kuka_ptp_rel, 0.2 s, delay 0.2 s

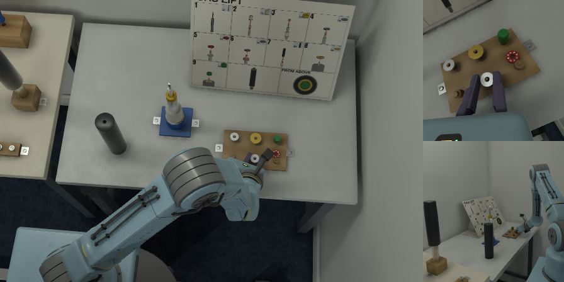R joints 55 47 -7 121 111 58 0, 417 -415 30, 77 -22 -59, -28 -96 0, 23. Torso joints 412. Camera -12 -324 1415, 32 3 -95, 8 -100 0

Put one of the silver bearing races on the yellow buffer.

PTP_REL {A1 -0.28, A2 -2.15, A3 -0.11, A4 0.50, A5 -0.71, A6 -1.28, A7 2.04}
GRIP(0.2)
